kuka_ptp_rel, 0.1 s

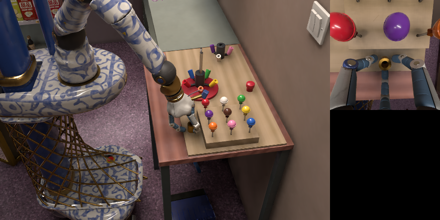R joints 57 37 27 120 -18 12 94, 463 -220 31, 32 1 -95, -39 -91 -15, 37, tips 0 -27 147, 23 13 146, -22 13 146. Torso joints 543. Base. Camera 390 -1074 916, -1 73 -69, 100 -2 -4

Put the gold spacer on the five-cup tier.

PTP_REL {A1 -0.21, A2 -0.02, A3 -0.10, A4 0.02, A5 0.03, A6 -0.06, A7 0.11}
GRIP(37.7)
